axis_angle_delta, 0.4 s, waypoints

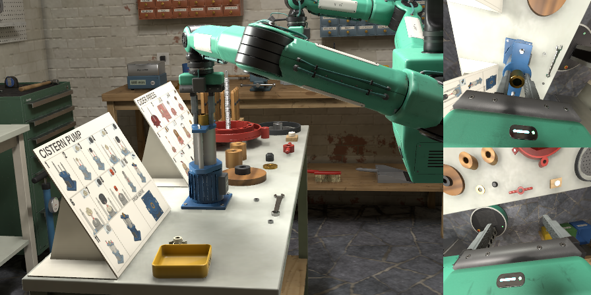R 431 -546 321, 0 0 -100, 0 -100 0, 110. L 641 20 231, 0 0 -100, -100 -1 0, 30. Base. Camera 293 1576 521, 19 -96 -23, -98 -18 -4

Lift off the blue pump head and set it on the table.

right position: 0.0 0.0 0.0
left position: -1.3 1.4 4.2; rotation: -0.38 -0.86 -0.35 0.1; gripper: 0.0
base: 0.0 0.0 0.0
